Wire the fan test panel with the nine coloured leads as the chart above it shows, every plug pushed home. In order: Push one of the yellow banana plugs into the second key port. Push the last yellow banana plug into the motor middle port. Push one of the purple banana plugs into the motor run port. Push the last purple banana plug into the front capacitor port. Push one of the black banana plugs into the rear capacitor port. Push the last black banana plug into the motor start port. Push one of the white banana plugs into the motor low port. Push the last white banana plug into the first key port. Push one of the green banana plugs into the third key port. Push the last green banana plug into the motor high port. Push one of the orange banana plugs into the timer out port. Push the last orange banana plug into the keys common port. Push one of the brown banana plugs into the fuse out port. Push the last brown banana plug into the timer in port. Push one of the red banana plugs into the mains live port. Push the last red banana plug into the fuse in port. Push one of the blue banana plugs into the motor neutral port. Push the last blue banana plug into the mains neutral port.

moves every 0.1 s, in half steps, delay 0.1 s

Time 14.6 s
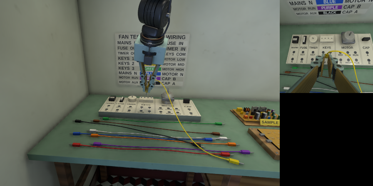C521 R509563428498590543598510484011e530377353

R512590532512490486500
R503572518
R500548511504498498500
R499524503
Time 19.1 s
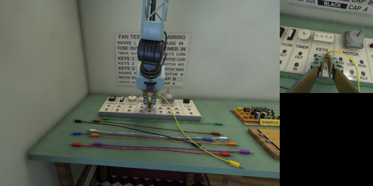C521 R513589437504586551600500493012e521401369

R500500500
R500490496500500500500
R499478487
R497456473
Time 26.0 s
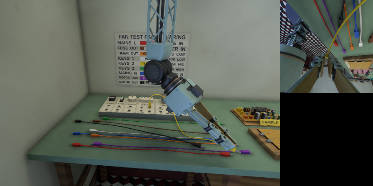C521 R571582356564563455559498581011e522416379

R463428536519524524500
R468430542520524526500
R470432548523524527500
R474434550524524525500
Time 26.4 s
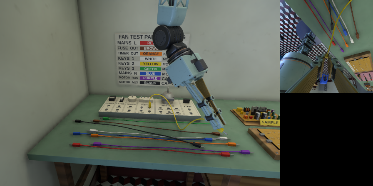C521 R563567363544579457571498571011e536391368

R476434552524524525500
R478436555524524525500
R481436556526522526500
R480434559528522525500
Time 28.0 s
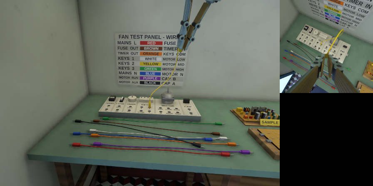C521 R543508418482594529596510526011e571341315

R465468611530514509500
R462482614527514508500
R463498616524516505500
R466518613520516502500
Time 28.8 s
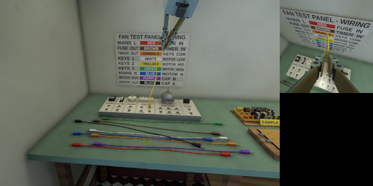C521 R531514459486582555599511508011e562354335

R490598543499514494500
R490602537498514490500
R491608515498514490500
R494616470491512489500
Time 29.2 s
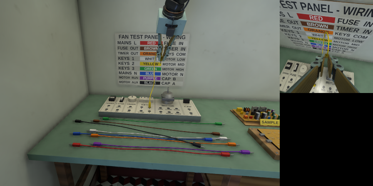C521 R530534467495583555600507499011e554367351

R490590446494508492500
R491580413491504493500
R494566400
R496572399492502497500
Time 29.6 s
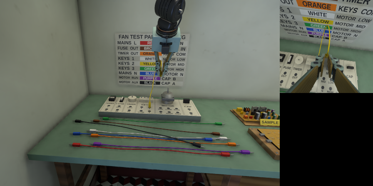C521 R528551455502585553600501493011e545375357

R498584409
R500594424
R499600452
R500596474
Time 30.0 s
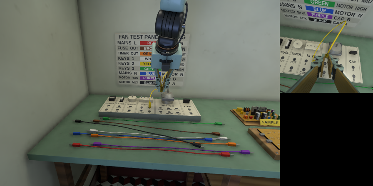C521 R528569437504586551600500492011e538381361

R500574489
R500546496
R501520497
hold
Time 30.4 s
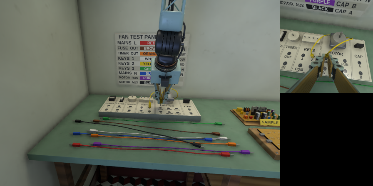C521 R528582435504586550600500492011e534393369

hold
hold
hold
hold
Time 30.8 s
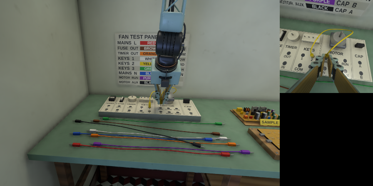C521 R528582435504587550600500492011e534394370

hold
hold
hold
hold
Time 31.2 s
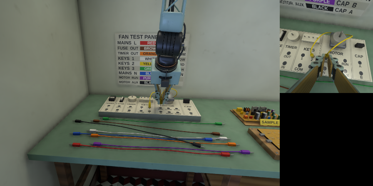C521 R528582435504587550600500492011e534394370

R498506501
R498510501
R500514500
R500516500
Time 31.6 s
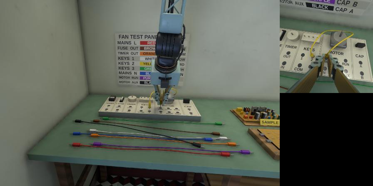C521 R527584435504587550600500492011e533395370

R500516500
R500514500
R500508500
hold
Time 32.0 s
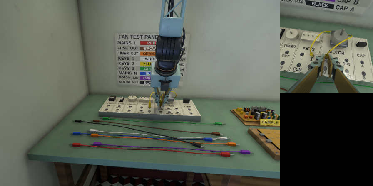C521 R527586435503586551600501492011e533397372

R500506500
hold
hold
R500506500
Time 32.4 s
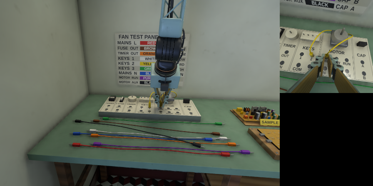C521 R527587435504586550600500492011e532398372

R500512500
R501520502
R499524503
R500528504
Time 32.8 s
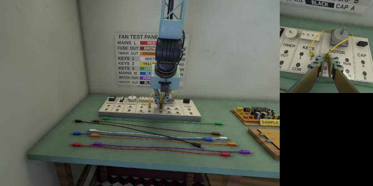C521 R527588435504586551600500492011e532399373

R500526504
R500522504
hold
hold
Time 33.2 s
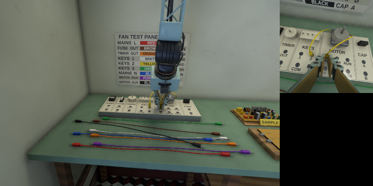C521 R527589435504586551600500492011e531400374

hold
R500514504
R501506502
R500502500
R500498500
hold
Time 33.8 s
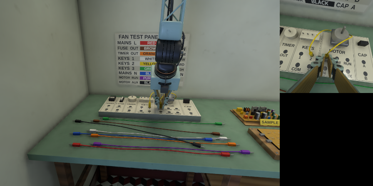C521 R527589435504586550600500492011e532400373

hold
R499498498500500500510
R499498498500500500509
hold
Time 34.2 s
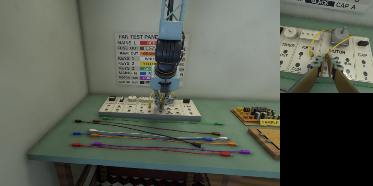C521 R527589435504586550600500492011e532399373

hold
R499496498
R499484492
R498466481
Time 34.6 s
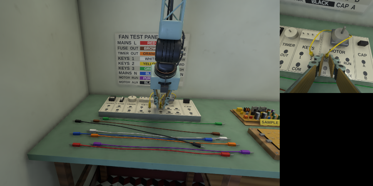C521 R527588435504586550600500492020e532399373

R498440466
R496422456496504502500
R494414450489514509500
R492422451482522514500
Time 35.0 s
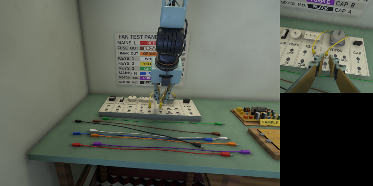C521 R527577429503587550600501491020e533388365

R484440448477524518500
R472458445475524522500
R464478446474522524500
R459494450474520524500
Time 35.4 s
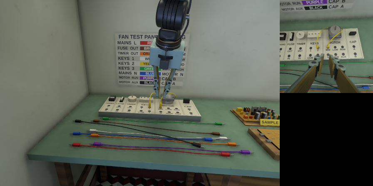C521 R524564418500593538596510475020e538373353

R460506452472518525500
R458510457472520525500
R462510462472520527500
R461510465475518528500
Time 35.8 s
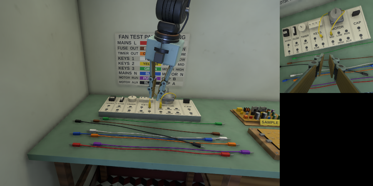C521 R516564408489597522589519458020e540371351

R463512466475518528500
R463512466475520528500
R464512467475520528500
R465512469476520530500
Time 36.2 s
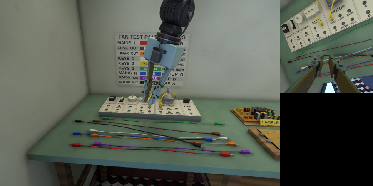C521 R508566400474596508578525443020e543374355

R465512469476520530500
R467512469478520529500
R469512468478520529500
R469512468478520529500
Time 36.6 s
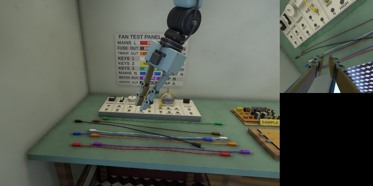C521 R501568393458591498563528428020e547379362

R467512469478522529500
R467512469478522529500
R466512467479522527500
R464514467479522527500
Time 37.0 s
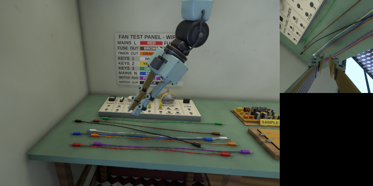C521 R495570386441581493546526415020e550386369

R463516466479524527500
R466520467479524527500
R465526465479524527500
R463534466479526527500
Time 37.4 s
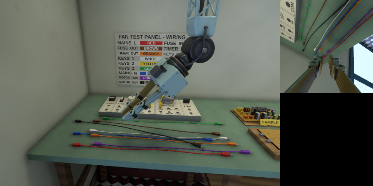C521 R487573379428569493527519406020e550397377

R465546469478526525500
R469554474479528522500
R479566481483530521500
R487572490486528517500
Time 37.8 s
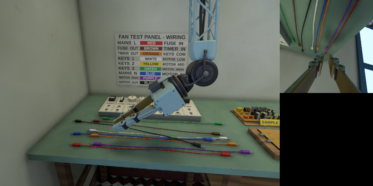C521 R480582373418557498507507400020e547417388

R494562496491518510500
R497540499
R500518500
R500508500
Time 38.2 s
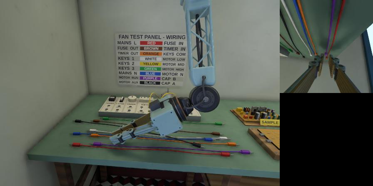C521 R478593371414550506493500400020e544437396

hold
hold
R484500503500500500500
R467500503
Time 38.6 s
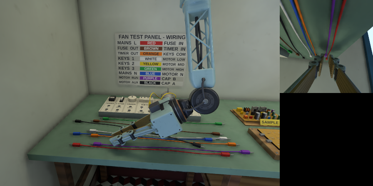C521 R478594371414550506493500400020e544438396

R446500506500498500500
R440500506500498500500
R440508506
R450516506
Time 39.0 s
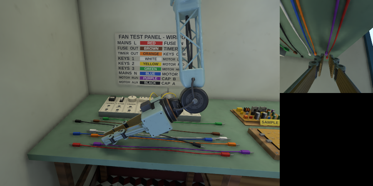C521 R469594372413550504495500400020e534437393

R473518503500500500500
R492518501
R500514500
R500510500
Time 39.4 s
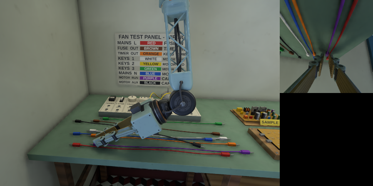C521 R462598373414550504495499400020e527439391

hold
hold
R500504500502500499480
hold
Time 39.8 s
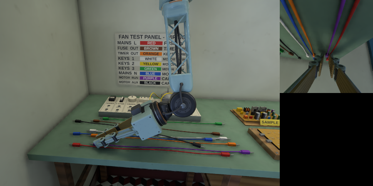C521 R462598373413550504495500400020e527441392

hold
hold
hold
hold
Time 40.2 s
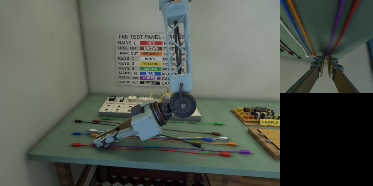C521 R462598373413550504495500400011e527441392

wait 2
R501486502
R503466501
R516436497504490494500
R530414498509478490500
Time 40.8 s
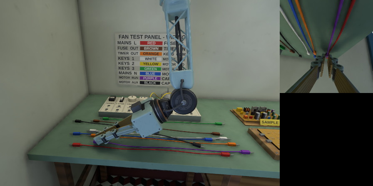C521 R463594373414550504495501400011e527438391

R545410498513470484500
R553416501514468481500
R559430510517470478500
R563444519518470477500
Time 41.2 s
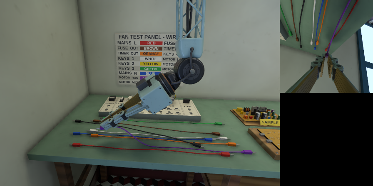C521 R472576373420559494514510402011e537412383

R562460528520472476500
R561472535522474475500
R558480538521476473500
R556484539523478473500
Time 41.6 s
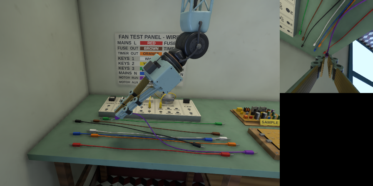C521 R484568379431572490535521409011e546393373

R553488538523478473500
R553492538523478473500
R552492541522478471500
R552494539524478470500
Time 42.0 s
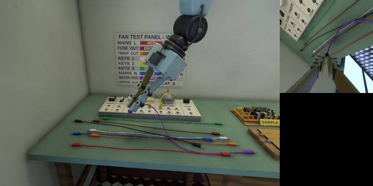C521 R495566387446584492553527419011e549382365

R550492540524478470500
R551494537525480472500
R552494539525480472500
R551492537525480472500
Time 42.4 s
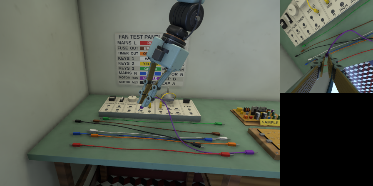C521 R505565394462592499569528434011e549375359

R552492539524480470500
R554492540524478470500
R555494542525480472500
R557494541525480472500
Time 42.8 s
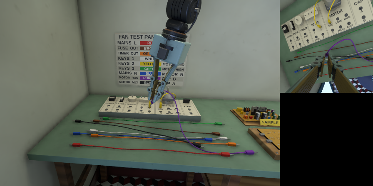C521 R516563403478597510583524450011e548371354

R559492542527480471500
R561490546528480473500
R566494548528480473500
R573496549528480475500
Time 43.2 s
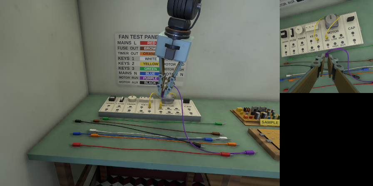C521 R528560412492596525593517466011e548368351

R575498559531480476500
R580512559529480477500
R570540561525480476500
R558568558520482481500
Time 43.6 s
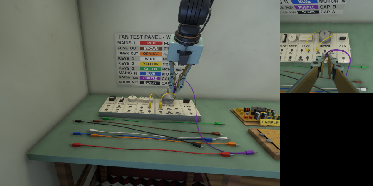C521 R543561424501591542598507483011e551370354

R535588546514486487500
R517592530509492492500
R506570515
R502548510
